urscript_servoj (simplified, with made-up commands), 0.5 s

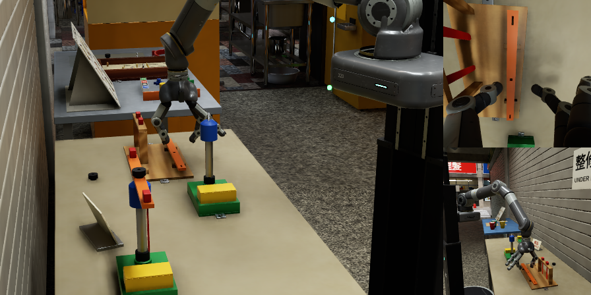R joints 64 70 -19 68 12 53 97, 238 -649 78, 0 0 -100, -93 36 0, 58, tips 0 -42 175, 30 123 159, 0 40 178, -30 125 157. Torso joints 884. Base. Camera 1268 1161 714, -52 -80 -31, -84 55 -1
servoj([1.1131, 1.2295, -0.3372, 1.1858, 0.2087, 0.9335, 1.6996])
rq_move(157)
set_thumb([0.000, -0.042, 0.175])
set_index([0.030, 0.123, 0.159])
set_middle([0.000, 0.040, 0.178])
set_ring([-0.030, 0.125, 0.157])
set_torso([0.884])
set_base([0.000, 0.000, 0.0000])

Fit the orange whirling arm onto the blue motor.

servoj([1.1152, 1.2448, -0.3339, 1.1767, 0.2167, 0.9187, 1.7012])
rq_move(171)
set_thumb([0.000, -0.038, 0.175])
set_index([0.030, 0.125, 0.157])
set_middle([0.000, 0.035, 0.178])
set_ring([-0.030, 0.124, 0.157])
set_base([0.000, 0.000, -0.0005])
